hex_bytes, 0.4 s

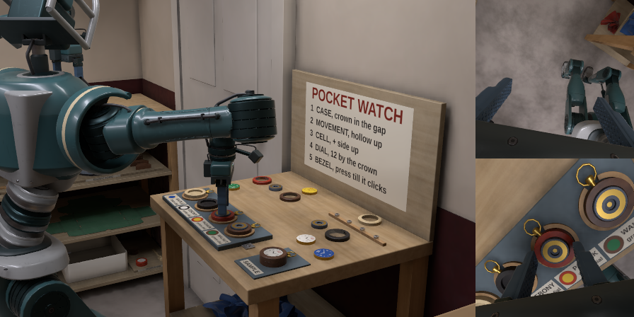R -41 517 1324, 0 100 0, -6 0 -100, 48. L -498 275 1682, 0 100 0, 70 0 -72, 110. Base. Camera 564, 0 29 96, 100 1 0

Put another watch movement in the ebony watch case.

BAF83073A8008008008F3800800800800800800000800800800
